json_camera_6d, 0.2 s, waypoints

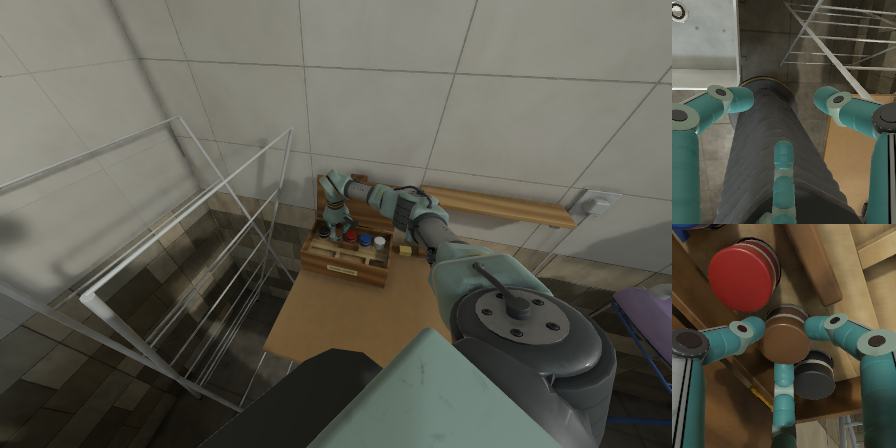R 5 31 882, 5 66 75, -97 22 -13, 36, tips 0 -25 146, 23 13 146, -23 13 146. L -424 167 116, -16 58 80, -29 -80 52, 55, tips 0 35 147, 30 -18 147, -31 -18 147. Base. Head -38 42. Camera 718, 0 -74 -67
{"right": {"position": [0.005, 0.031, 0.882], "rotation": [0.252, 0.714, -0.653, -0.967, 0.219, -0.133], "gripper": 0.036, "thumb": [0.000, -0.025, 0.146], "index": [0.023, 0.013, 0.146], "middle": [-0.023, 0.013, 0.146]}, "left": {"position": [-0.424, 0.167, 0.116], "rotation": [-0.944, 0.146, -0.295, -0.287, -0.803, 0.522], "gripper": 0.055, "thumb": [0.000, 0.035, 0.147], "index": [0.030, -0.018, 0.147], "middle": [-0.031, -0.018, 0.147]}, "base": [0.000, 0.000, 0.000], "head": [-0.662, 0.735]}

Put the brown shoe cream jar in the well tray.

{"right": {"position": [0.005, 0.031, 0.882], "rotation": [0.242, 0.716, -0.655, -0.969, 0.207, -0.133], "gripper": 0.041, "thumb": [0.000, -0.028, 0.146], "index": [0.025, 0.014, 0.146], "middle": [-0.025, 0.014, 0.146]}, "left": {"position": [-0.424, 0.167, 0.117], "rotation": [-0.944, 0.142, -0.298, -0.285, -0.806, 0.519], "gripper": 0.055, "thumb": [0.000, 0.035, 0.147], "index": [0.030, -0.018, 0.147], "middle": [-0.031, -0.018, 0.147]}, "base": [0.000, 0.000, 0.000], "head": [-0.651, 0.732]}
